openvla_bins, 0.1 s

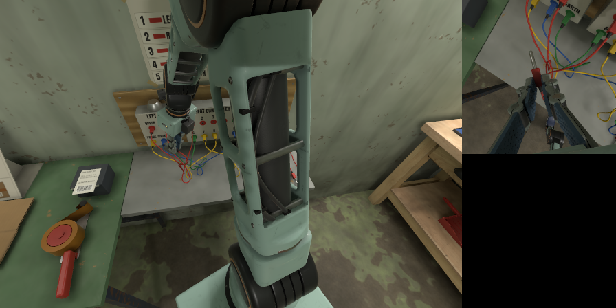R -191 -27 700, -26 52 82, 56 -61 56, 12. Camera 748, 0 -67 -74

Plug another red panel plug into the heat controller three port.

144 121 135 128 146 147 0
